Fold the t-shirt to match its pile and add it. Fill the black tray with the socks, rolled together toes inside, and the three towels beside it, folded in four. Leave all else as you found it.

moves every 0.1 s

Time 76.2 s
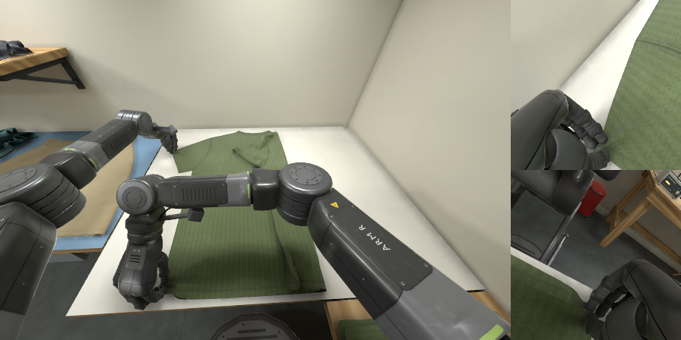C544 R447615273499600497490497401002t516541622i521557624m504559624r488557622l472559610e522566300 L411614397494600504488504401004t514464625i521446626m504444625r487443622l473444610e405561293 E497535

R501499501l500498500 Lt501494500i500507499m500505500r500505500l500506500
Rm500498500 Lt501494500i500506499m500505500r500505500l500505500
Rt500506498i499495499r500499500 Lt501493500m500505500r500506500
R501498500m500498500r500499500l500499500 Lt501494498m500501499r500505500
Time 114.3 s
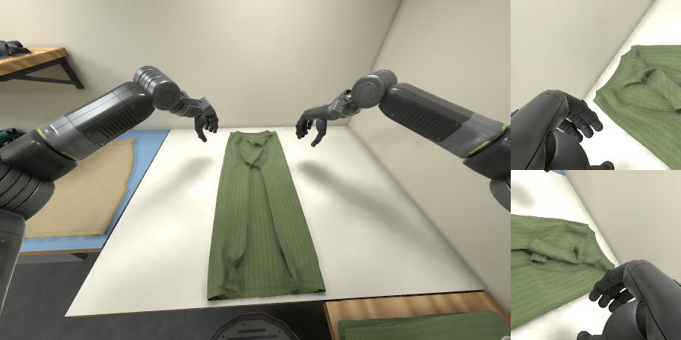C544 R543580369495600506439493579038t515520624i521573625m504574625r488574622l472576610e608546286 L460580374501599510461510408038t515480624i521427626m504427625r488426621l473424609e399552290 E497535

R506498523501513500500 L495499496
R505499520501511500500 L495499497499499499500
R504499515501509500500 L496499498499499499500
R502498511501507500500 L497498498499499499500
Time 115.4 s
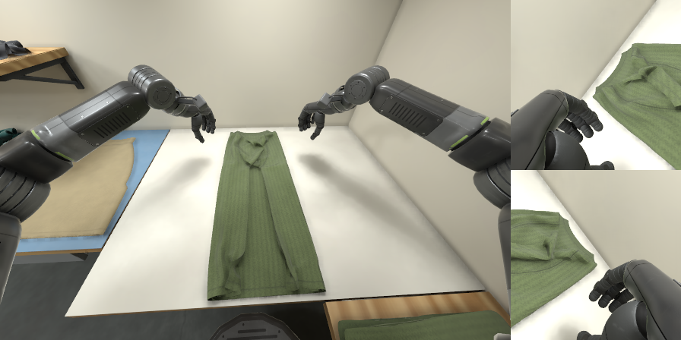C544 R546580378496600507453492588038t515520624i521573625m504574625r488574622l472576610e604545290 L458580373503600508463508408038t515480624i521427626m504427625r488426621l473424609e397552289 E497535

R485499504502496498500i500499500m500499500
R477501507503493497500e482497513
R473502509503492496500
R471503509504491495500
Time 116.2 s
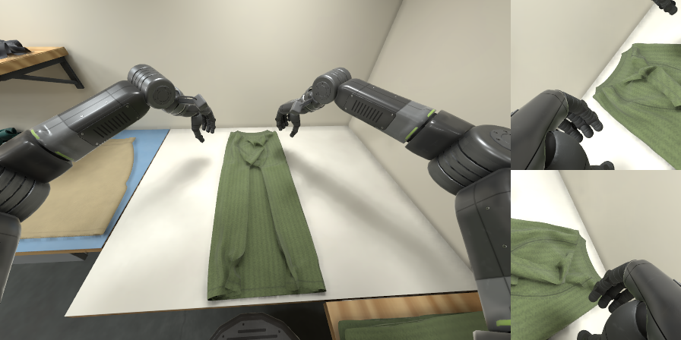C544 R527583386505599515434491575036t515521624i521572625m504573625r488573622l473575610e589545299 L458580373503600508463508408038t515480624i521427626m504427625r488426621l473424609e397552289 E497535

R474509509504491495500
R475510509504491495500
R476510509504491496500
R476510508505491496500
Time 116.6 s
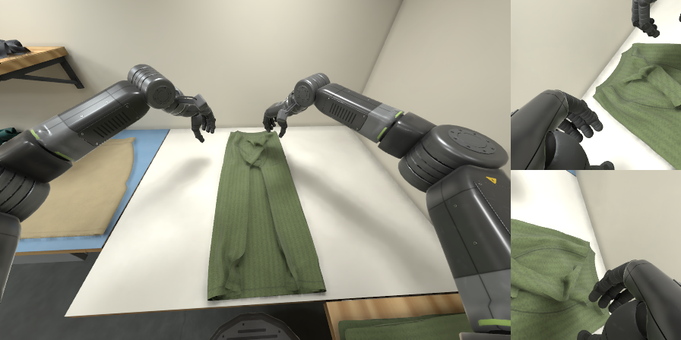C544 R517588390509597521425493565036t515521624i521572625m504573625r488573622l473575610e579548303 L458580373503600508463508408038t515480624i521427626m504427625r488426621l473424609e398552289 E497535

R476512508505491496500e475506507
R476514507505491496500e475507506
R477516507506491497500e476510506
R479519507506491497500
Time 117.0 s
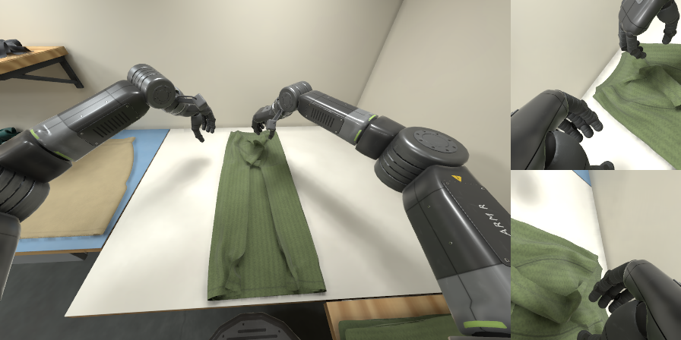C544 R508593394511595529417493555036t515521624i521572625m504573625r488573622l473575610e570551306 L458580373503600508463509408038t515480624i521427626m504427625r488426621l473424609e398552288 E497535

R482522508506491497500
R488523508505493498500
R494523508503495498500
R498521507
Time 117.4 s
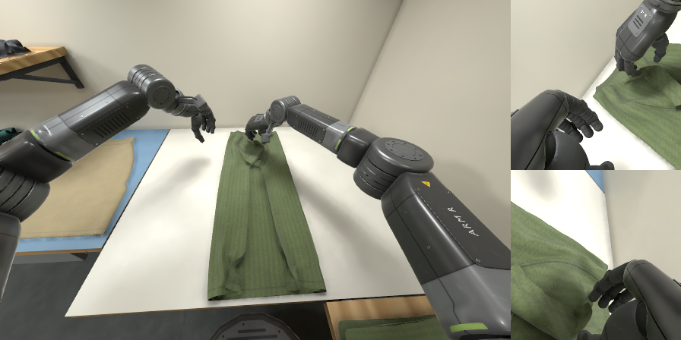C544 R502603398511593536411493546036t515521624i521572625m504573625r488573622l473575610e562557307 L458580373503600508463508408038t515480624i521427626m504427625r488426621l473424609e398552289 E497535

R499519506
R500515504
R500510502
R500505500
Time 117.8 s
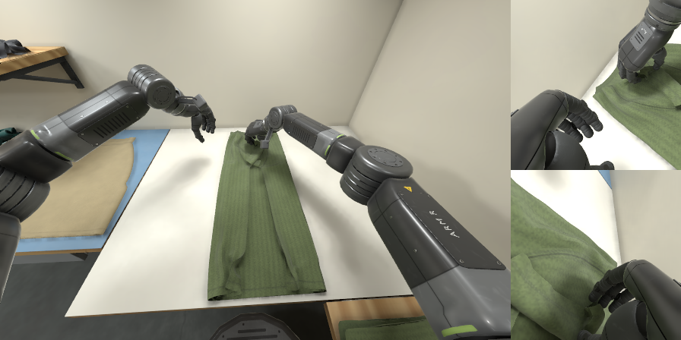C544 R502609400511593536411493545036t515521624i521572625m504573625r488573622l473575610e557561307 L458580373503600508463509408038t515480624i521427626m504427625r488426621l473424609e398552289 E497535

hold
L501499499
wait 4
R502498498
R503498498
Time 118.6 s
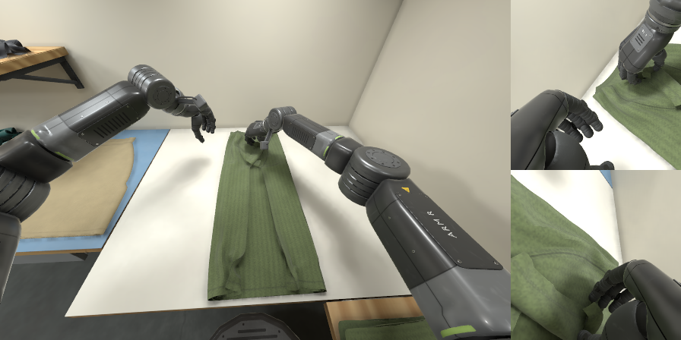C544 R502610401511593536411493545036t515521624i521572625m504573625r488573622l473575610e557561307 L458580373503600508463509408038t515480624i521427626m504427625r488426621l473424609e398552289 E497535

hold
hold
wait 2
Rt500503500i500497500m500497500r500497500
Rt500505500i500495500m500495500r500494500l500497500
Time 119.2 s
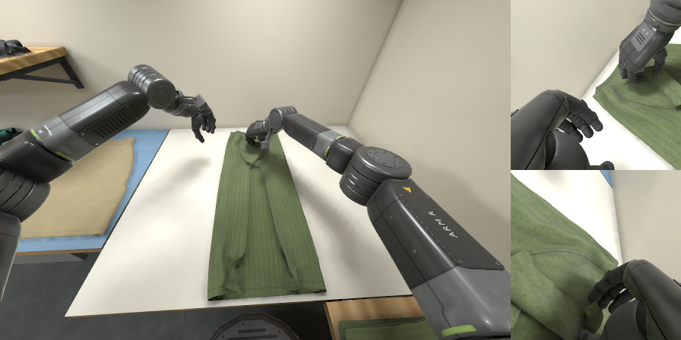C544 R502610401511593536411493545034t515522624i521571625m504571625r488571622l473575610e558561307 L458580373503600508463509408038t515480624i521427626m504427625r488426621l473424609e398552289 E497535

Ri500495500m500495500
Rt500504500i500495500m500495500r500494500l500497500
Rt500504500i500495500m500495500r500494500l500496500
Rt500504500i500495500m500495500r500494500
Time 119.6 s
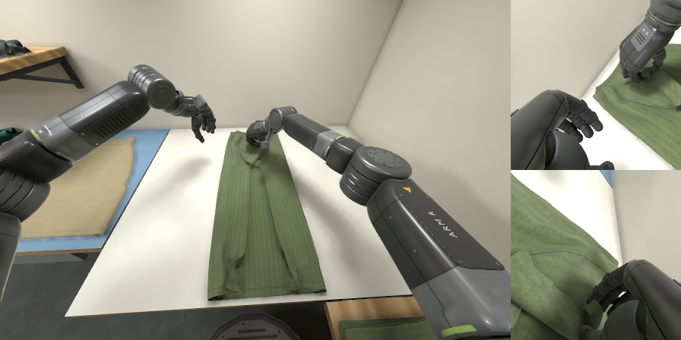C544 R502610401511593536411493545022t515527624i521565625m504565625r488563622l473571610e558561307 L458580373503600508463509408038t515480624i521427626m504427625r488426621l473424609e398552289 E497535

Rt500504500i500495500m500495500r500494500l500495500
Rt500504500i500495500m500495500r500494500l500495500
Rt499504500i500495500m500495500r500494500l500494500
Rt499505500i500494500m500495500r500494500l500494500
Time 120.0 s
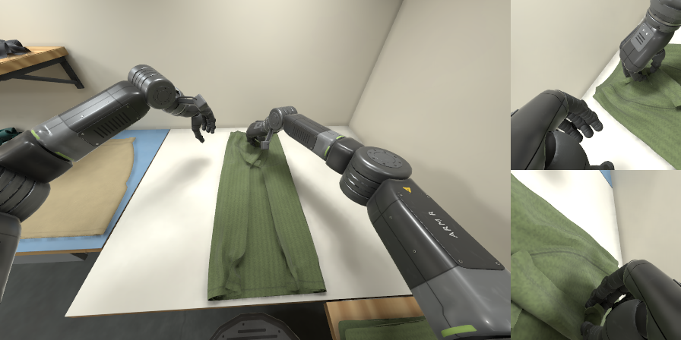C544 R502610401511593536411493545012t515532624i521559626m504559625r488556622l473564610e558561307 L458580373503600508463509408038t515480624i521427626m504427625r488426621l473424609e398552289 E497535

Rt500505500i500494500m500495500r500494500l500494500
Rt500505500i500494500m500495500r500494500l500494500
Rt500505500i500493500m500494500r500494499l500494499
Rt500506500i500493499m500494500l500494499
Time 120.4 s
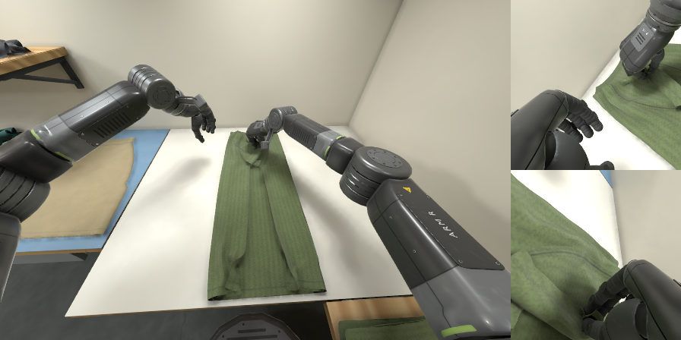C544 R502610401511593536411493545002t515536625i521553626m504553626r487549622l472557609e558561307 L458580373503600508463509408038t515480624i521427626m504427625r488426621l473424609e398552289 E497535

Rt500506499i500493498m500494499l500494500
Rt500508499m500494499r500499500
Rt501510497i499494498m500497498l500495500
Rt501515495i499492497m501496498
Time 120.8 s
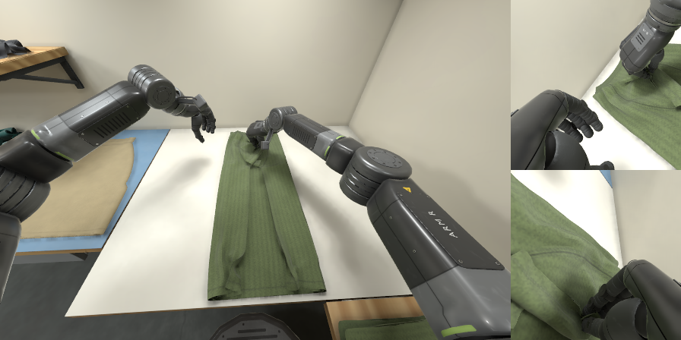C544 R502610401511593536411493545000t515537626i521551626m503550626r487547621l472550609e558561307 L458580373503600508463509408038t515480624i521427626m504427625r488426621l473424609e398552289 E497535

Rt502520493i498489496m501495497
hold
hold
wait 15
R501494498501500500500
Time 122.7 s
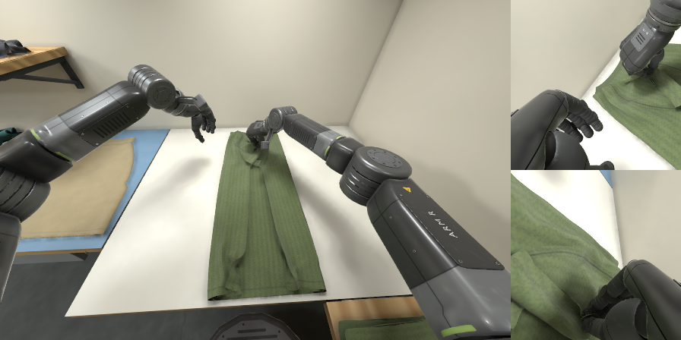C544 R502610401511593536411493545000t514537625i520550625m504550626r487547621l472549609e558561307 L458580373503600508463509408038t515480624i521427626m504427625r488426621l473424609e398552289 E497535

R502489498501500499500
R504485499501500498500
R506484499501500497500
R508486499501500497500
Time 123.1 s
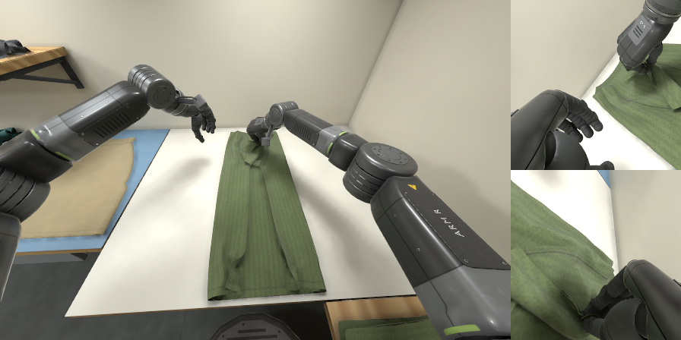C544 R504606401514592537411495545000t514537625i520550625m504550626r487547621l472549609e559559307 L458580373503600508463509408038t515480624i521427626m504427625r488426621l473424609e398552289 E497535

R510489499501500498500
R514493499
R518494500
R519495500
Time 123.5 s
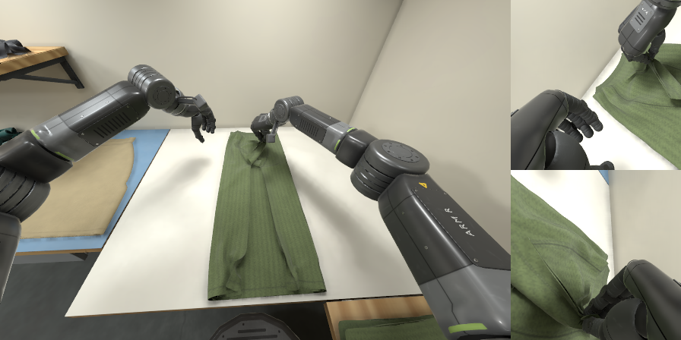C544 R508602401515591538411496545000t514537625i520550625m504550626r487547621l472549609e563557307 L458580373503600508463509408038t515480624i521427626m504427625r488426621l473424609e398552289 E497535

R519497500e510498499
R517500500
R516502500
R513506499
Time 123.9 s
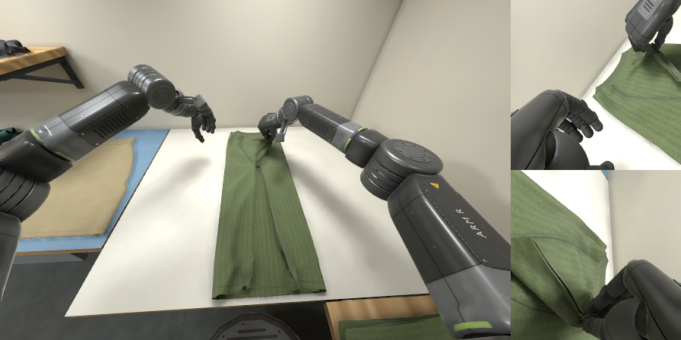C544 R515603401515591538411496545000t514537625i520550625m504550626r487547621l472549609e567557306 L458580373503600508463509408038t515480624i521427626m504427625r488426621l473424609e398552289 E497535

R512509499
R511512499
R509512499
R507510499
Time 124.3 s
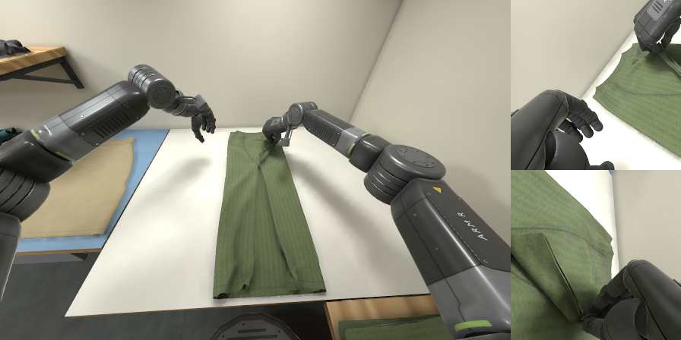C544 R519607402515591538411496545000t514537625i520550625m504550626r487547621l472549609e570560305 L458580373503600508463509408038t515480624i521427626m504427625r488426621l473424609e398552289 E497535

R505506499
R503503499
hold
hold
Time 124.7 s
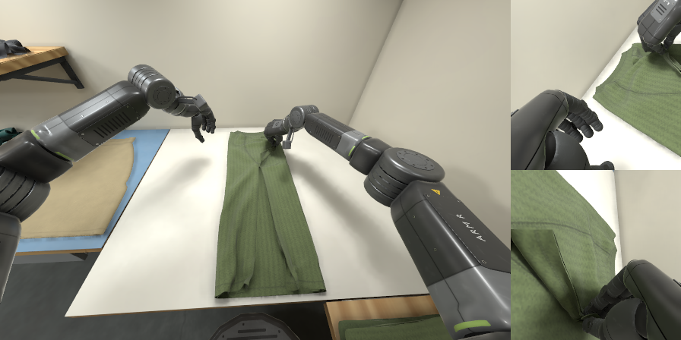C544 R521609402515591538411496545000t514537625i520550625m504550626r487547621l472549609e570561305 L458580373503600508463509408038t515480624i521427626m504427625r488426621l473424609e398552289 E497535

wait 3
Ri500490496
Rt502512496i501497499m500500499r499505501l499505501
Rt501498498i501510501m500512500r500510500l499513501
Rt500489499i500518501m500514500r499520500l500520500
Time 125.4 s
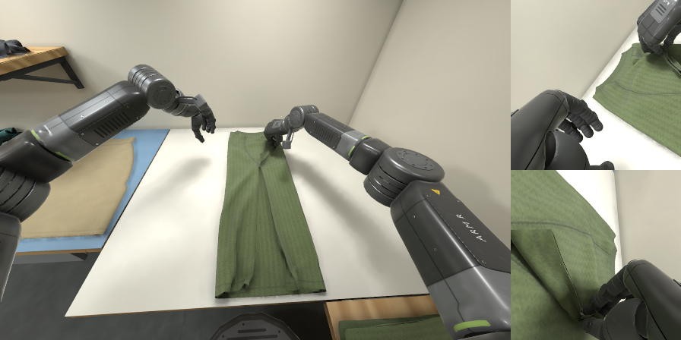C544 R521609402515591538411496545000t515538625i521552626m504553626r487552622l471554610e570561305 L458580373503600508463508408038t515480624i521427626m504427625r488426621l473424609e398552289 E497535

Rt500486499i500519499m501518500r500516500
Rm500510499r501509500l501508499
Rt500495500i500505499r501505500l501505500
Ri500501500
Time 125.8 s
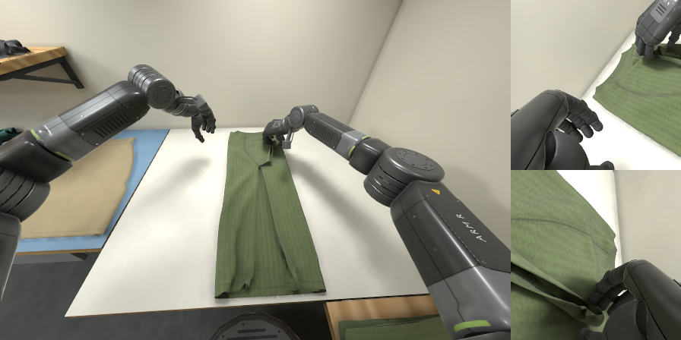C544 R521609402515591538411496545030t515524624i521570625m504569625r488568622l472570609e570561305 L458580373503600508463508408038t515480624i521427626m504427625r488426621l473424609e398552289 E497535

Rr500503500
hold
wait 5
R501495498
R501489497
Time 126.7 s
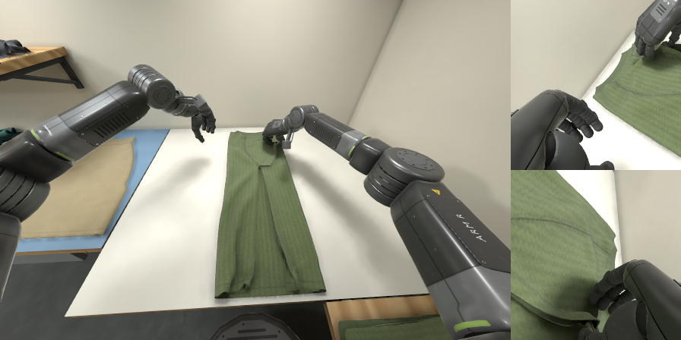C544 R521609402515591538411496545030t515524624i521570625m504569625r488570622l472572610e570561305 L458580373503600508463508408038t515480624i521427626m504427625r488426621l473424609e398552289 E497535

R503481495
R504475493
R505468492
R505466493e508481498
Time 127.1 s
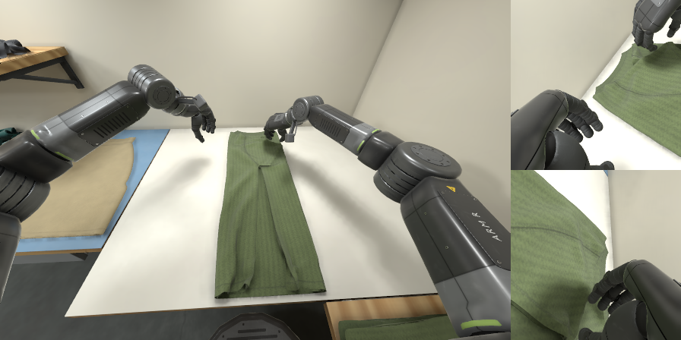C544 R522602400515591538411496545030t515524624i521570625m504569625r488570622l472572610e574557304 L458580373503600508463508408038t515480624i521427626m504427625r488426621l473424609e398552289 E497535

R503477494
R502489497
hold
R500499499
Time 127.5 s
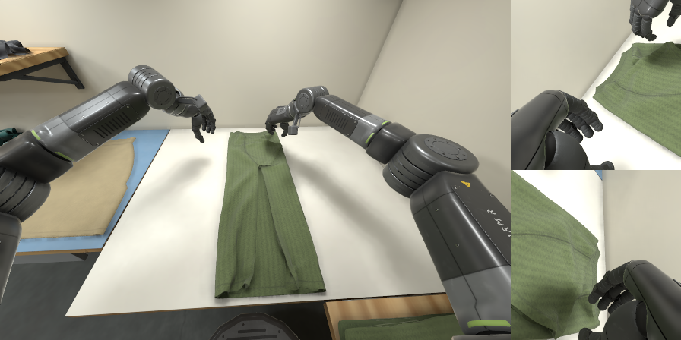C544 R523594399515591538411496545030t515524624i521570625m504569625r488570622l472572610e576553304 L458580373503600508463508408038t515480624i521427626m504427625r488426621l473424609e398552289 E497535

hold
Lt505498501i500496500m500499500
Lt528485498i501477499m500486503r500495501l500499500
Lt548464486i503455491m500460501r499478501l497491499
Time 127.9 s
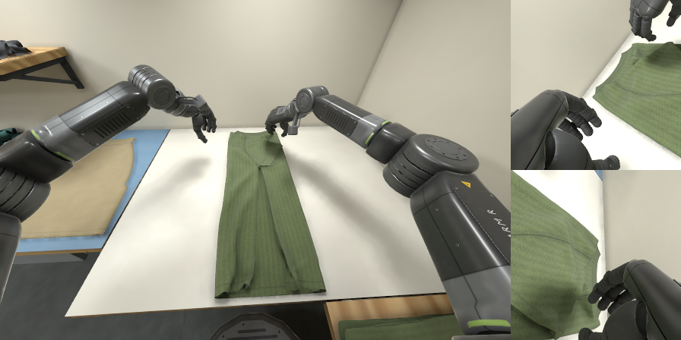C544 R523594399515591538411496545030t515524624i521570625m504569625r488570622l472572610e576553304 L458580373503600508463509408042t532473625i522413626m504419627r488424622l473424609e398552289 E497535

Lt548445469i504446480m500442492r497457496l493477494
Lt522437457i504455474m501441479r496445483l489463484
Lt496448462i503475482m501464481r497457481l491465480
Lt486469476i502488490r498477485l495480487
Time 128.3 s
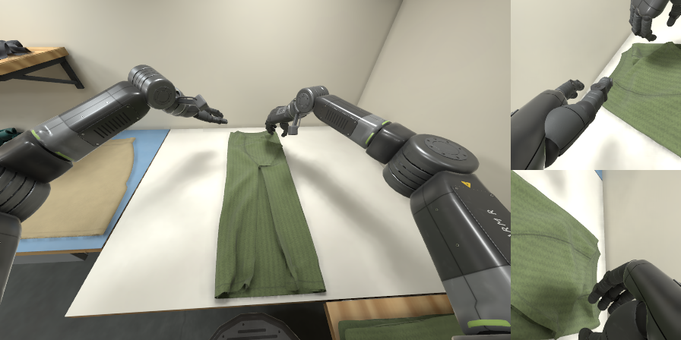C544 R523595399515591538411496545030t515524624i521570625m504569625r488570622l472572610e576553304 L458580373503600508463508408031t566404578i526360601m505355610r484365607l461384592e398552289 E497535

Lt488488492i501495495m500490491r499490492l499492493
Lt493496500r499492492l499495495
Rt505502500i500504501m500501501 Lt496498500i500498497m500495495
Rt528515498i501524500m500514504r500505501l500501500 Lt498499500i500497497m500498498
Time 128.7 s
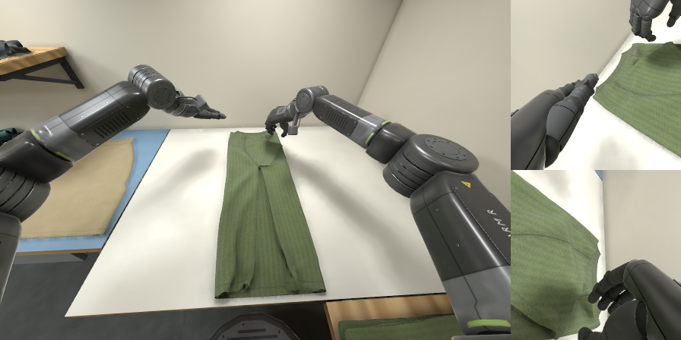C544 R523595399515591538411496545031t516524624i521570625m504569625r488570622l472572610e576553304 L458580373503600508463509408029t557397575i527359600m505347602r483356599l460377586e398552289 E497535

Rt548535485i503547492m500539503r499517502l497511499 Lt501500500m500500499l499499498
Rt547553469i504557480m500568487r497548495l493524495 Lt501500500m500500499l500499498
Rt521560457i504545476m501565476r496562481l489541484 Li500499498
Rt495549463i503526482m501543476r497548480l492536481 Li500500499l500499498
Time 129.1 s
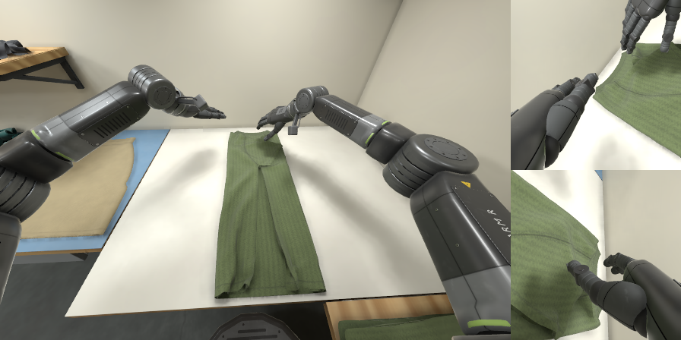C544 R523595399515591538411496545039t570584589i526633606m504642613r484626613l463605601e576553304 L458580373503600508463508408030t557397575i527356596m505347602r482355597l461378587e398552289 E497535

Rt487528477i501511491r498528480 Lt499499500i500501500
Rt493509492i501502498m500503497r499511490
Rt497497505i501493507m500476516r500496504l499500500 Ll499498498
Rt493489514i502486512m500419516r502452521l502480512 Lt498499500
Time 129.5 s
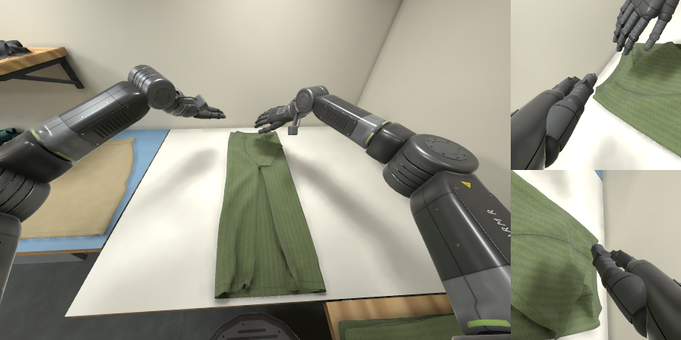C544 R523595399515591538411496545022t559599578i527636605m504637616r483638604l461617591e576553304 L458580373503600508463508408029t556396574i527357597m505347602r482355597l460378587e398552289 E497535

Rt483483517i502475517m501394477r506406501l510436508 Lt499500500
Rt477482514m501419442r507407454l516422476 Lt500500499l500498497
Rt482487506i501487507r505444442l512444454 Lt501500500l500499498
Rt489494501i500493503r502487460l508481457 Lt501500500l500500499
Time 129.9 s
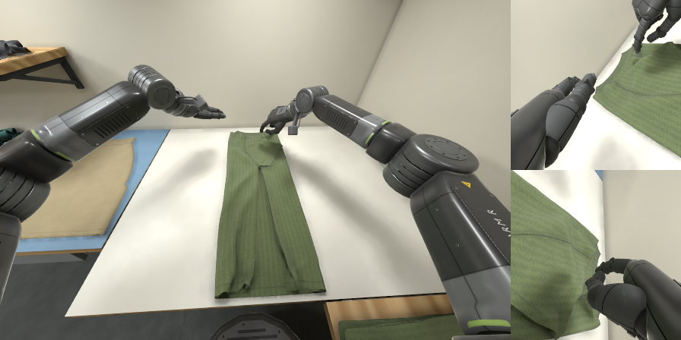C544 R523595399515591538411496545000t536582594i529614620m505539571r490536574l475538575e576553304 L458580373503600508463508408029t555396574i527357597m505347602r482355597l460376584e398552289 E497535

Rt496498500m500501493l503499484 Ll500501501
Rt499498501r500501494l501501495
R500499500500501501500l501500497 L503500500500499500500t501500500
R500499501500504502500t500498500 L508501502501498500500
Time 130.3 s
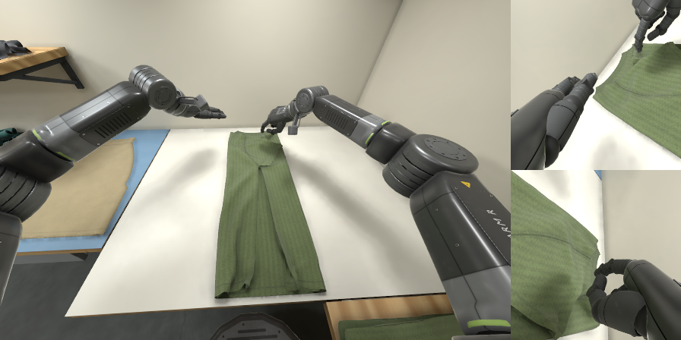C544 R523595399515591538411495546000t533579595i529610621m505540564r491537560l478537555e576553304 L459580373503600508464509407029t557396574i527357597m505347602r482355597l460377585e398552289 E497535

R500499503499508503500t500499500 L514504506501496500500t499500500
R501499505499511504500 L519507509501495500500t497499500
R501500507499513505500 L522509510501494500500t496499500
R502501507499514505500 L522511510501493500500t496499500
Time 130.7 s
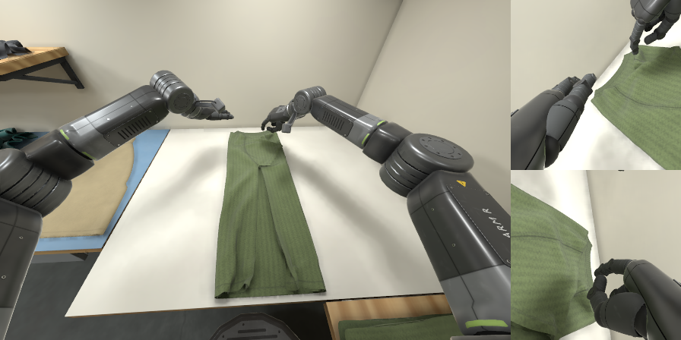C544 R523595402515593534420491559000t533578594i529610621m505540564r491537559l479537554e574553305 L466583377502600509470509405028t554395574i527357597m505347602r482355597l460377585e404553292 E497535

R501502507499514506500 L521511509501493500500t501500500
R500502506499513506500 L520512509501493500500
R500503505499513505500 L518513509501493500500e521503509
R501504505499514505500 L517515509501493499500e520503508
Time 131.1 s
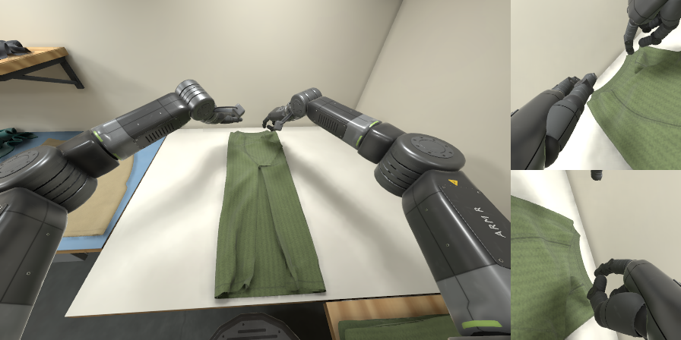C544 R523597404514595529433487573000t533578594i529610621m505540564r491537559l479537554e572553305 L474589381501599510480510403029t556396574i527357597m505347602r482355597l460377585e412554296 E497535

R501504506499514506500 L516515509502494499500
R501505506499514506500 L516517508502494500500
R501506505499514505500 L514518508501493500500
R501506505499513505500 L513518507501493500500
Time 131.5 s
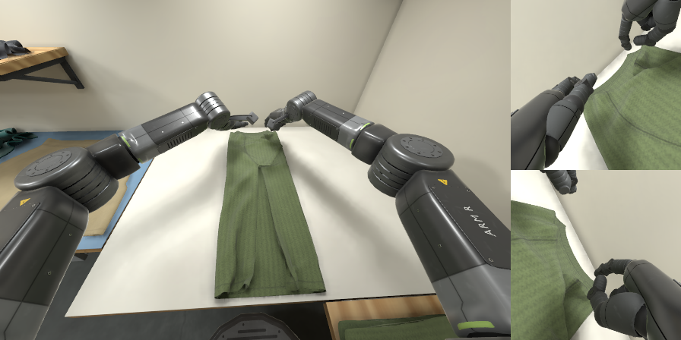C544 R523599407511596525450484585000t533578594i529610621m505540564r491537559l479537554e569554306 L480596385501599512489512401029t556396574i527357597m505347602r482355597l460377585e419557299 E497535

R501506505499513505500 L512518507501494500500
R501507504498514505500 L511518507502494500500
R501508504498514505500 L509518507502493500500
R501508504499514505500 L508519507501493500500
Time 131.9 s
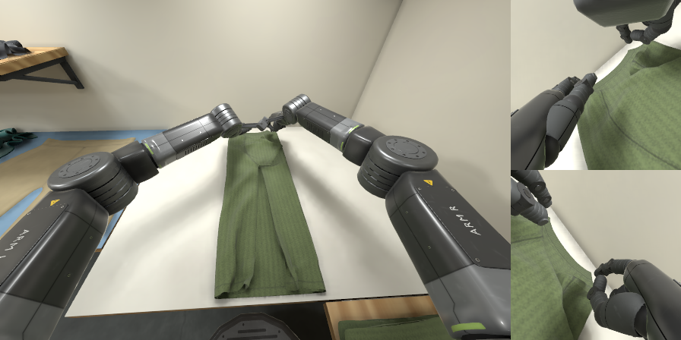C544 R524603409508598521468483593000t533578594i529610621m505540564r491537559l479537554e564555306 L484604388500599513498513401029t556396574i527357597m505347602r482355597l460377585e427560300 E497535

R501510504499511505500 L507521507501495500500
R501512504500507503500 L506521507501497500500
R501514503500503501500 L504522505
R500515502 L504520504
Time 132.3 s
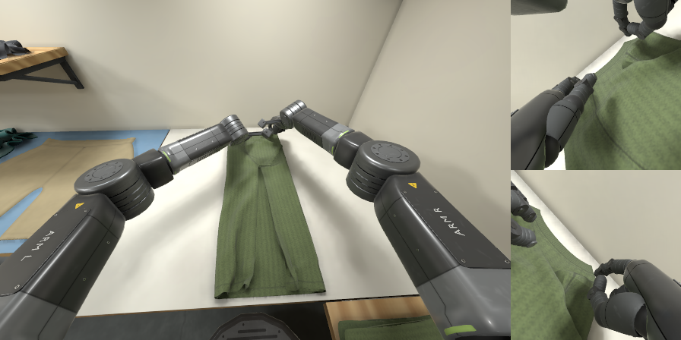C544 R524608412506598519477483596000t533578594i529610621m505540564r491537559l479537554e559558307 L486613391499599514502514401029t556396574i527357597m505347602r482355597l460377585e433565301 E497535

R501514501 L502517503
R500511500 L502512502
R501506499 L500507501
hold
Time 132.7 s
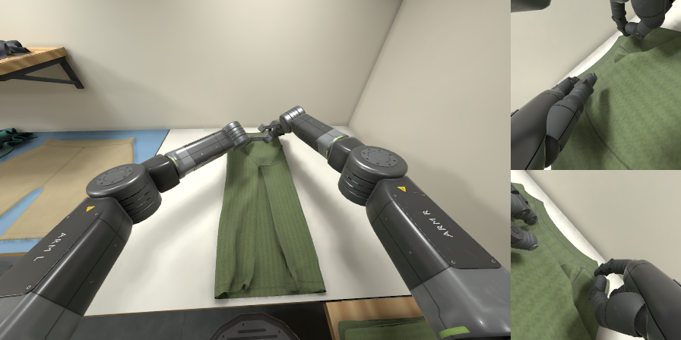C544 R524613412507598519477483596000t533578594i529610621m505540564r491537559l479537554e556561307 L487618393499599514502514401029t556396574i527357597m505347602r482355597l460377585e436568300 E497535

hold
L500499498
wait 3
R499498497
hold
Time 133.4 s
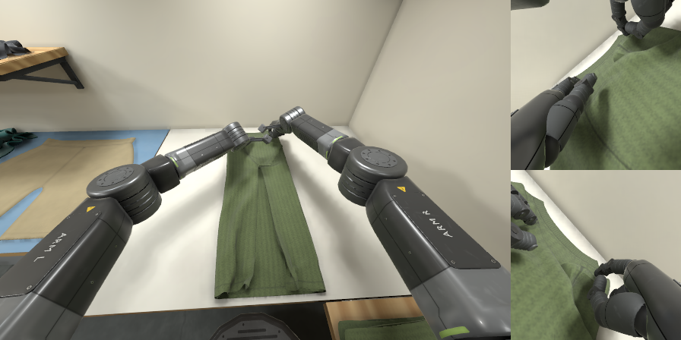C544 R524613412507598519477483596000t533578594i529610621m505540564r491537559l479537554e556561307 L487618393499599514502514401029t556396574i527357597m505347602r482355597l460377585e436568300 E497535

R499498497
hold
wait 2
R500500497 L500500499
R500501498 L500501499e503498501
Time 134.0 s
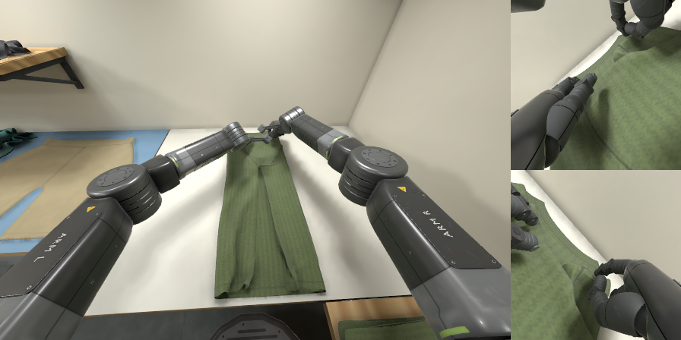C544 R524613412507598519477483596000t533578594i529610621m505540564r491537559l479537554e556561307 L487618393499599514502514401029t556396574i527357597m505347602r482355597l460377585e436568300 E497535

R500503498 L500503499
R500503498500501501500 L499503499
R500503498 L499504499500499499500
R500503498 L499504499
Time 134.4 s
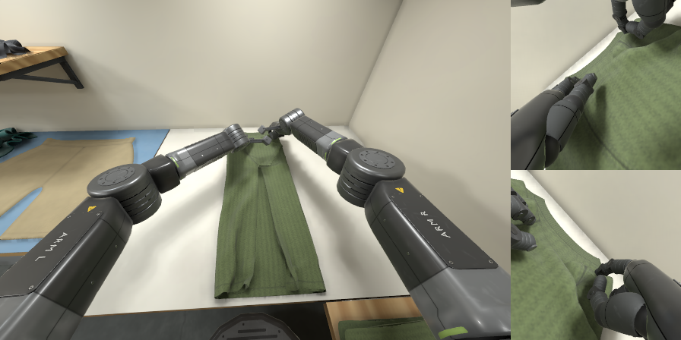C544 R524615412506598519478482596000t533578594i529610621m505540564r491537559l479537554e555562307 L487620393500599514503514401029t556396574i527357597m505347602r482355597l460377585e436568300 E497535

R499503498 L500504499
R500502498 L500503498
R500501498 L500502498
R500501497
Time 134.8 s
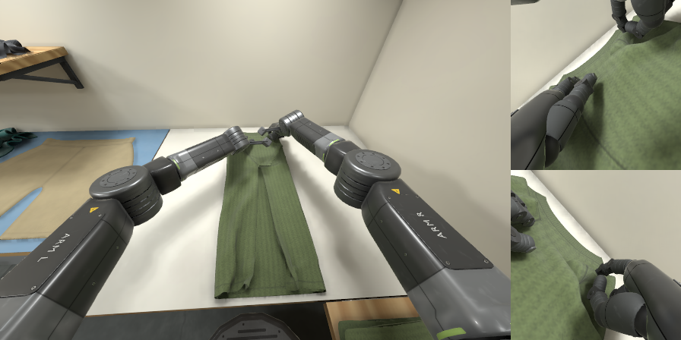C544 R524616413506598519478482596000t533578594i529610621m505540564r491537559l479537554e554563306 L487622393500599514503514401029t556396574i527357597m505347602r482355597l460377585e437569300 E497535

R500500497 L499500499
hold
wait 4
L498498499
R502498498 L497498499
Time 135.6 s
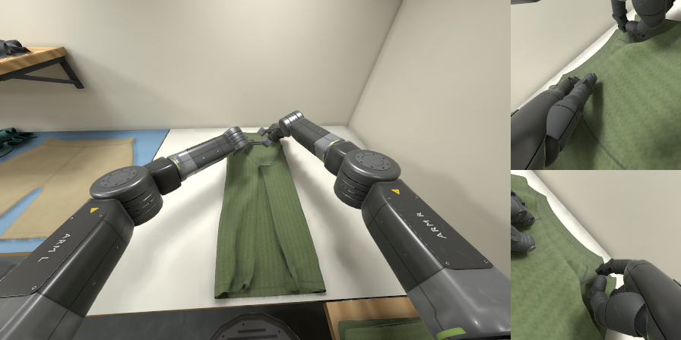C544 R524617413506598519478482596000t533578594i529610621m505540564r491537559l479537554e554563306 L487622393500599514503514401029t556396574i527357597m505347602r482355597l460377585e437569300 E497535

R503498498 L495498498
R504498497 L495499498
R504499497 L494499498
R505499498 L494499498
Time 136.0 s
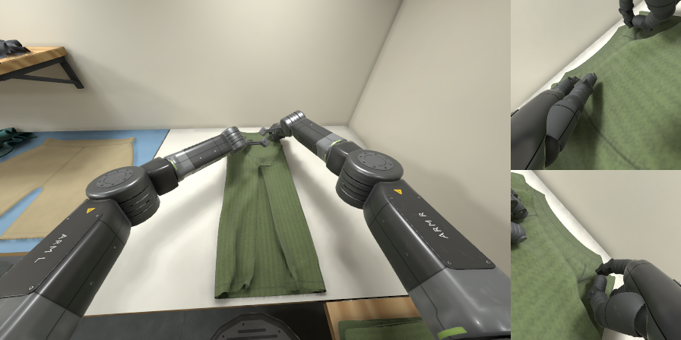C544 R526617413506598519478482596000t533578594i529610621m505540564r491537559l479537554e555563306 L485622393500599514503514401029t556396574i527357597m505347602r482355597l460377585e435569300 E497535

R504498498 L494498498
R504498497 L494499499
R504498497 L494499499
R504499498 L494499498
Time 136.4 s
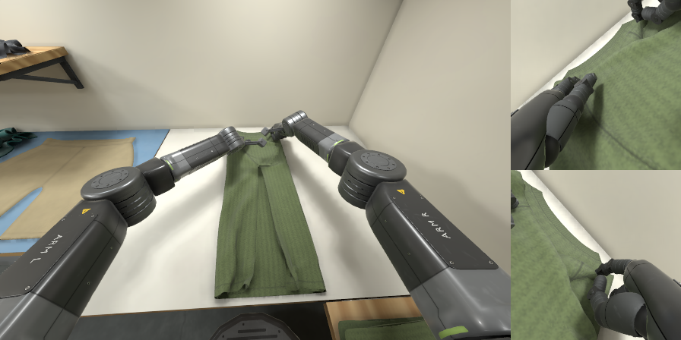C544 R527617413506598519478482596000t533578594i529610621m505540564r491537559l479537554e557563306 L483622392500599514503514401029t556396574i527357597m505347602r482355597l460377585e433569300 E497535

R504499498 L494498498
R504498498 L494499498
R505498498 L494499499
R504498498 L494499498500501500500
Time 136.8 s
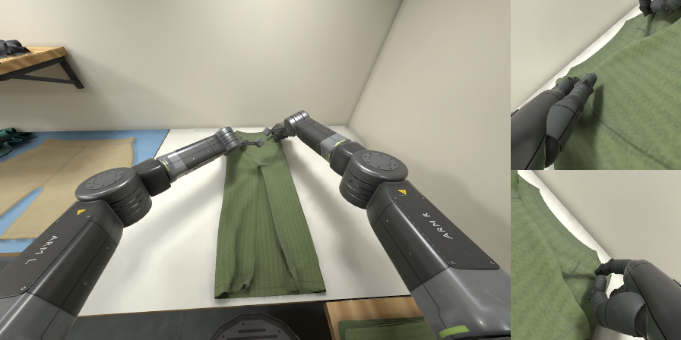C544 R529617413506598519478482596000t533578594i529610621m505540564r491537559l479537554e557563306 L480622392500599514503514401029t556396574i527357597m505347602r482355597l460377585e431569300 E497535

R504499497 L494498498
R504498497 L494499498
R504498498 L494499499
R504498498 L494499499
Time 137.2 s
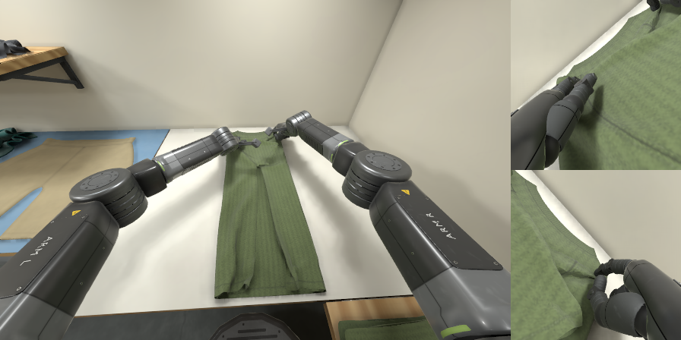C544 R531617413506598519478482596000t533578594i529610621m505540564r491537559l479537554e559563306 L478622392500599514502514401029t556396574i527357597m505347602r482355597l460377585e428570299 E497535

R503499498e498497500 L495498499
R503499497 L495499498m499499500
R503498498 L496499498
hold
